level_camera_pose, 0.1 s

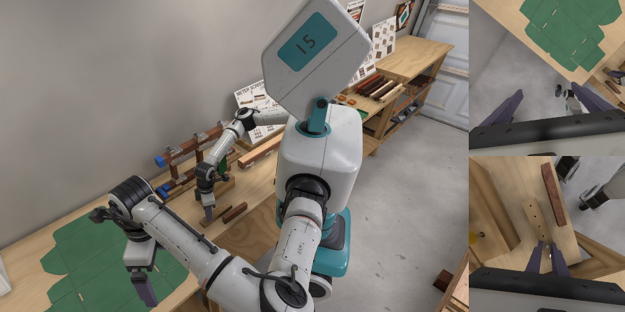R -116 984 776, 0 100 0, 25 0 -97, 21. L -184 637 339, 0 100 0, -2 0 100, 128. Base. Camera 1020, 0 64 77, 100 1 0
R471746444500600500525500403021 L454659335500600500498500600128 B500500500

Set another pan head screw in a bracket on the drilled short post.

R471746444500600500525500403000
